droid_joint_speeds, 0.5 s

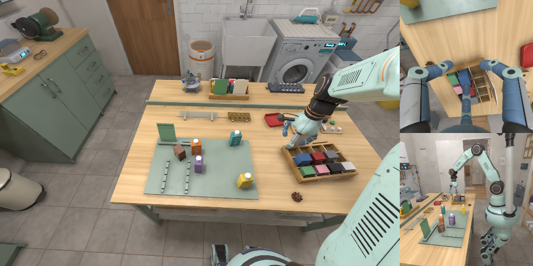R joints 18 18 106 4 50 18, 434 -139 164, 0 1 -100, 78 -63 -1, 59, tips 0 -37 146, 33 19 147, -32 19 146. Torso joints 288. Base. Camera 47 214 683, 62 3 -78, 5 -100 0

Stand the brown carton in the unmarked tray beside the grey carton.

[-0.54, -0.10, 0.17, -0.09, -0.10, 0.95, 0.59, 0.000, 0.000, 0.000, 0.000, 0.000, 0.000, 0.000, 0.000, 0.000, 0.000, 0.000, 0.000, 0.000]
